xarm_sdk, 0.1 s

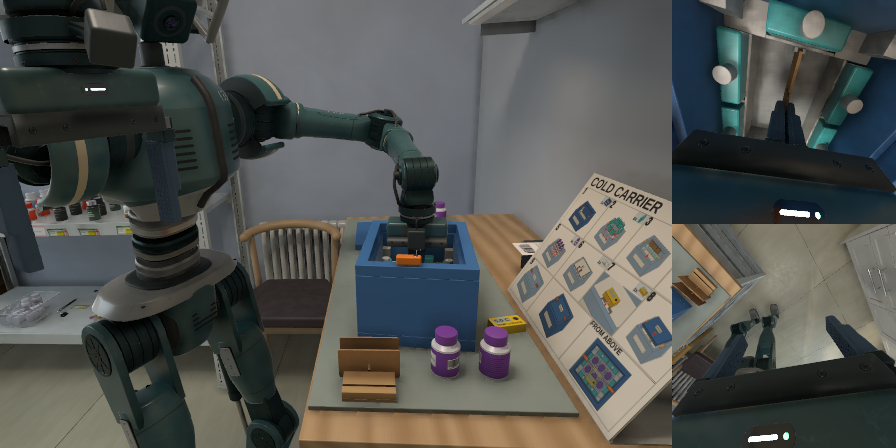R 354 -325 350, 0 0 -100, 0 -100 0, 110. L 436 208 88, 0 1 -100, 95 31 0, 2. Base. Camera 676 -506 445, -48 82 -31, 87 49 -5
right.set_servo_cartesian([353.8, -325.1, 349.6, -180.0, 0.1, 0.1])
right.set_gripper_position(850)
left.set_servo_cartesian([435.7, 207.9, 87.5, 179.9, -0.4, 107.9])
left.set_gripper_position(14)
base.move(0.0, 0.0, 0.0)

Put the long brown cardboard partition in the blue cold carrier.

left.set_servo_cartesian([435.7, 207.9, 81.5, 179.9, -0.4, 107.9])
left.set_gripper_position(0)
base.move(-0.2, 0.1, 0.0)
